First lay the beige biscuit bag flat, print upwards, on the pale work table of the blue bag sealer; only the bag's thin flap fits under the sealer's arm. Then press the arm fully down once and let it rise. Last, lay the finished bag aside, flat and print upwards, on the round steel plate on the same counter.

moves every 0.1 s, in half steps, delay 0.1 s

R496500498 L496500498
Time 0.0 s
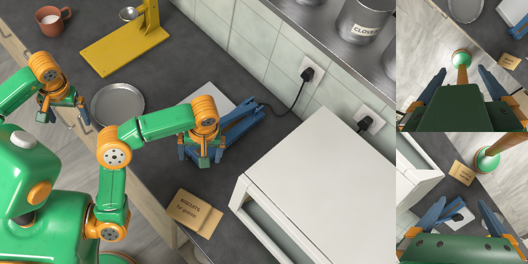C562 R510734357500600500400500505080e464688340 L425735381500600500600500495080e389696350

R496494498 L496496498e503498501
R499482498e503484501 L498484497e501484502
R498468497e503470501 L498468497e501470502
R498456497e503460501 L495456496e506464501
R496446498e506458499 L495446496e514466500
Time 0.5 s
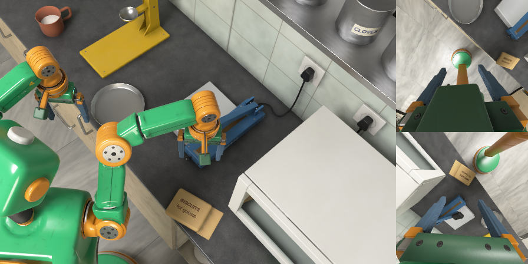C562 R510728357500600500400500505080e464682340 L425728381500600500600500495080e390690350

R496448498e506460501 L498450497e514468500
R499458498e502460503 L499460498e506462501
R499460498e501458502 L496462498e501460502
R496458498e501460502 L496460498e500460500
R496458498e501460502 L496460498e501460502
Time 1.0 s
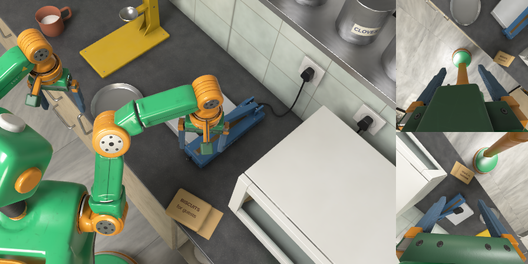C562 R510715357500600500400500505080e464670340 L425715381500600500600500495080e391680350

R496462498e499458503 L495464496e494456501
R498474497e497464502 L497476495e487456501
L498488497
R496498498
hold
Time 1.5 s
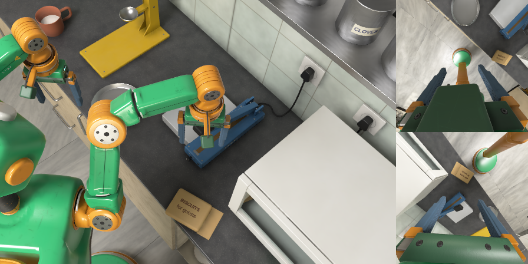C562 R510710357500600500400500505080e464663340 L425710381500600500600500495080e390672351

hold
L495500496
hold
R496500498
R496506498498498501500
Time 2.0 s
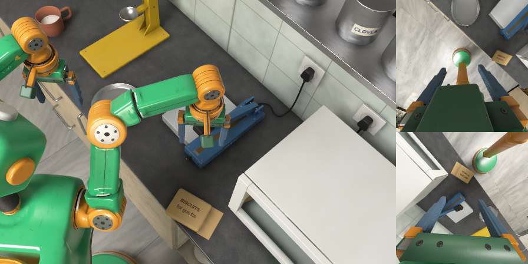C562 R510710357500600500400500505080e464663340 L425710381500600500600500495080e389671350

R496514500497496502500e503510517
R494522501495494503500e501516525
R494528501493492504500e503520531
R494534501493488507500e505524535
R493540500493486507500e505530539
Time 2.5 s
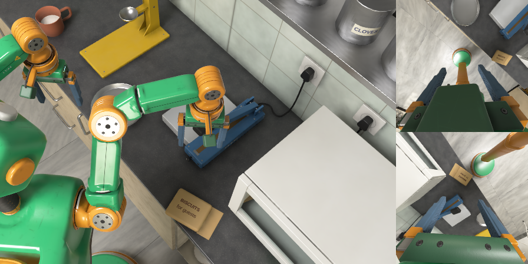C562 R510717358496600494400496498080e464668347 L425710381500600500600500495080e389671350

R493546497491486505500e503538543
R495550496490486506500e503548547
R499554494490482504500e504556549
R503556493491480501500e501562547
R505558490490478499500e500572545
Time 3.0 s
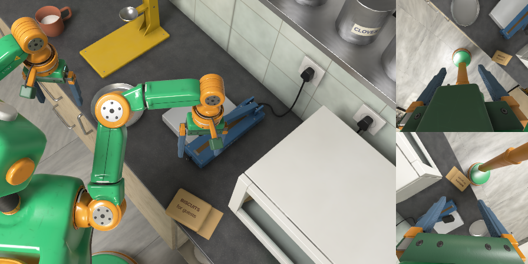C562 R510732357493598484402490482080e464681360 L425710381500600500600500495080e389671350

R508558486489474497500e500580542
R513558483488470496500e500588535
R518558480489466493500e498592527
R523554476488460491500e495602519
R526548474484454489500e495604508
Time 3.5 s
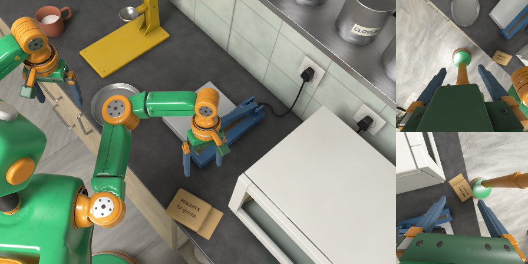C562 R514748353504596472411491454080e463706368 L425710381500600500600500495080e389671350

R529546475481450488500e493608497
R529542478479444489500e493608485
R530538479476438491500e491604475
R527534483471434492500e491596466
R523532488471432495500e489592455
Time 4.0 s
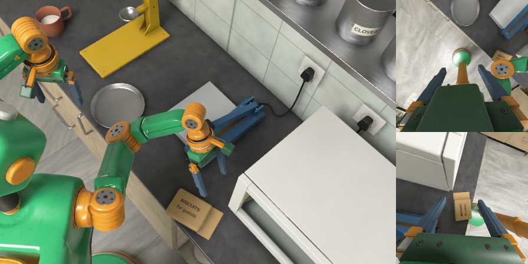C562 R523760348532587462448483416080e461735363 L425710381500600500600500495080e389671350

R518530491468428498500e491586447
R513532494463426502500e491578440
R504534500463428504500e491568435
R498534504465430508500e489558434
R490536504464432510500e491548433
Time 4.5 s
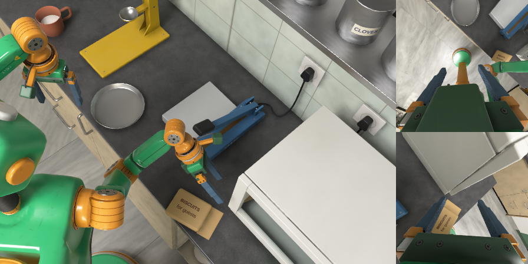C562 R526770347557576467511453412080e458755346 L425710381500600500600500495080e390671350

R485538502463436513500e491540433
R479538501466440514500e492530437
R474538500469444514500e491524440
R473536498472450515500e492518446
R475532497476458515500e495512454
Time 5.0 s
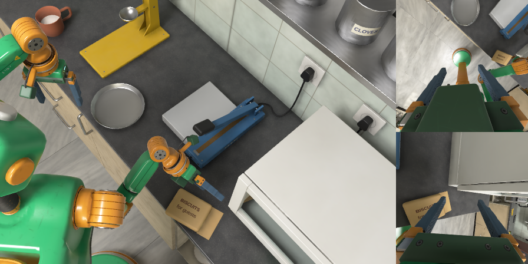C562 R521780348564574478559435452080e455764328 L425710381500600500600500495080e389671350

R476528496480464513500e495508461
R478524495483470511500e497506469
R481518495487478510500e498504478
R485512495493486507500e499502487
R491506496495492503500
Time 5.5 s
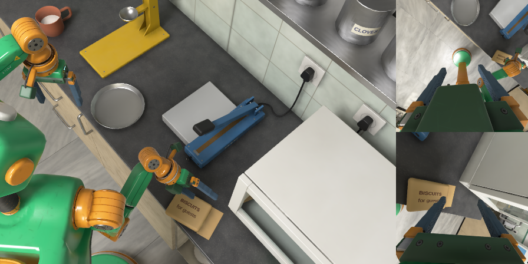C562 R516786347562576483573436479080e454765319 L425710381500600500600500495080e390671351

hold
hold
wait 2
R498498497
R497498495
hold
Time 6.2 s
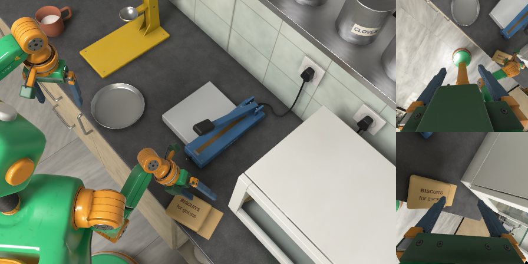C562 R516787346562577483574436481080e454765319 L425710381500600500600500495080e390671350

hold
R495512496500500500490
R494530494
R494550490503502501500
R493564488
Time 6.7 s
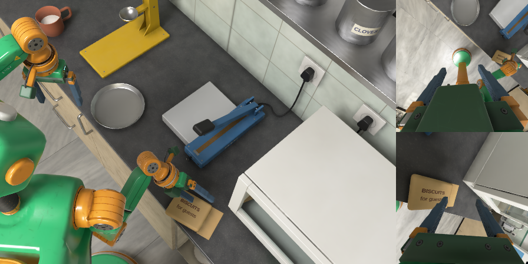C562 R515793345562577483574436480070e452765315 L425710381500600500600500495080e390671350

R492562491
R494550494
R495532496
R496516498
hold
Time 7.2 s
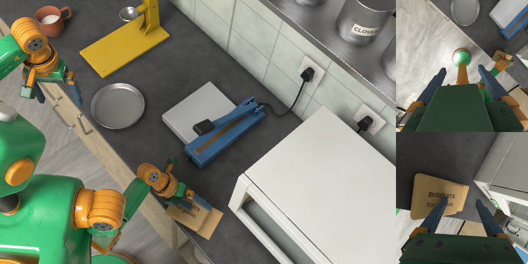C562 R514804344562577483574436479069e449765311 L425710381500600500600500495080e390671351

hold
hold
R494504499
R488504500e503500493
R473504502e503500489
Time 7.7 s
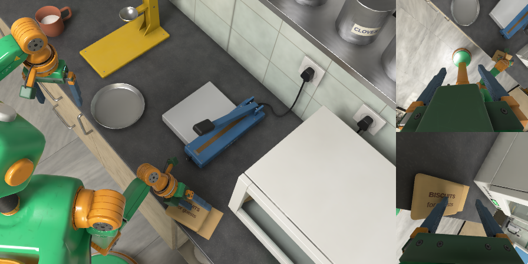C562 R513804344562577483574436479069e450765311 L425710381500600500600500495080e390671351

R463504504e499500487
R499500498e500500500
hold
hold
hold
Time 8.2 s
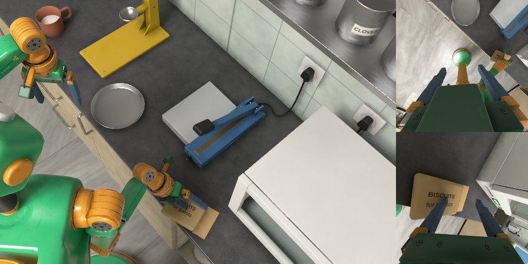C562 R511804344561577483574436479070e449765310 L425710381500600500600500495080e390672351

hold
hold
R497500499
R491502501e505500492
R478502502e505500490
R468502501e496500490
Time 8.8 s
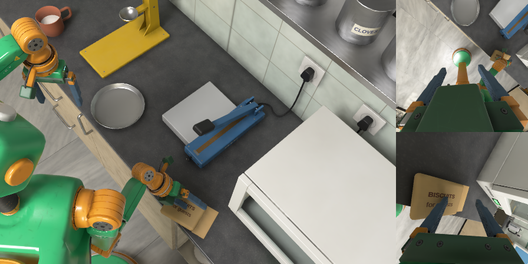C562 R509804344562577483574436479069e450765309 L425710381500600500600500495080e390671351

R463502504e495498491
R463504504e499498491
R471504502e502500492
R479504501e504502495
R490504499
